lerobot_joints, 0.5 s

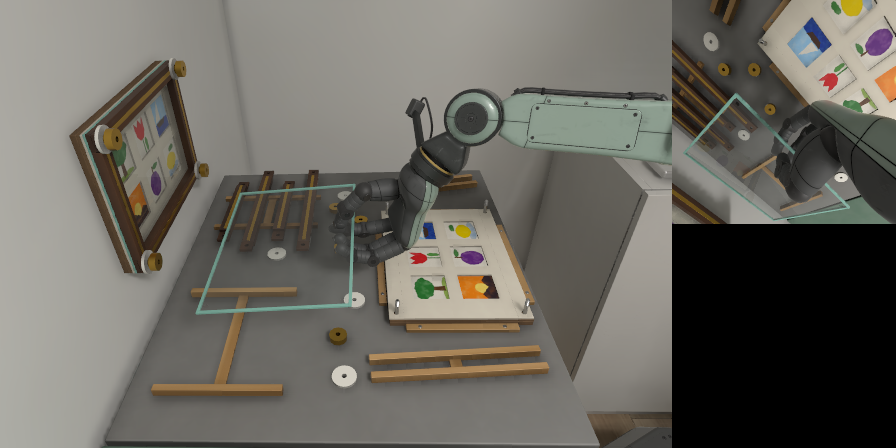R joints 18 24 64 18 -56 143, 781 -160 874, 94 18 -29, -27 -11 -96, 0, tips 23 44 132, 33 58 143, 5 58 140, -15 61 142. Torso joints 747. Base. Camera 722 422 1306, 8 -81 -58, -100 -7 -4
{"j1.pos": 18.2, "j2.pos": 24.4, "j3.pos": 63.5, "j4.pos": 18.3, "j5.pos": -55.7, "j6.pos": 142.7, "grip.pos": 0, "thumb_x.pos": 23.3, "thumb_y.pos": 44.4, "thumb_z.pos": 131.6, "index_x.pos": 33.4, "index_y.pos": 58.3, "index_z.pos": 143.3, "middle_x.pos": 5.0, "middle_y.pos": 58.5, "middle_z.pos": 140.5, "ring_x.pos": -15.3, "ring_y.pos": 60.8, "ring_z.pos": 141.5, "t1.pos": 746.5, "forward.pos": 0.0, "left.pos": 0.0, "turn_left.pos": 0.0}

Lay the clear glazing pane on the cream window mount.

{"j1.pos": 27.3, "j2.pos": 15.9, "j3.pos": 77.6, "j4.pos": 21.2, "j5.pos": -66.3, "j6.pos": 136.0, "grip.pos": 0, "thumb_x.pos": 22.0, "thumb_y.pos": 47.6, "thumb_z.pos": 129.0, "index_x.pos": 26.9, "index_y.pos": 47.1, "index_z.pos": 136.4, "middle_x.pos": 6.8, "middle_y.pos": 47.5, "middle_z.pos": 132.7, "ring_x.pos": -15.8, "ring_y.pos": 60.9, "ring_z.pos": 141.1, "t1.pos": 746.6, "forward.pos": 0.0, "left.pos": 0.0, "turn_left.pos": 0.0}
